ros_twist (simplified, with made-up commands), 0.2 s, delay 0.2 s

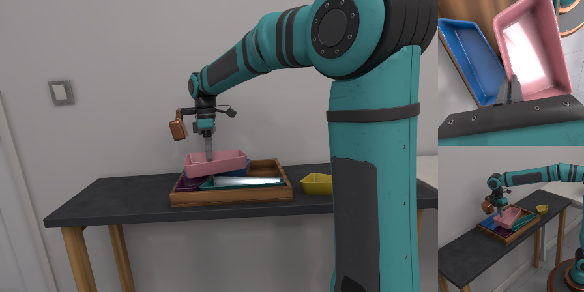R 549 275 109, -12 1 -99, -99 1 12, 4. Camera -272 198 348, 97 5 -25, 3 -100 -9

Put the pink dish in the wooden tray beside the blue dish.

twist: {linear: {x: 0.006, y: -0.161, z: -0.002}, angular: {x: -0.02, y: 0.01, z: 1.73}}
gripper: {position: 0.000}
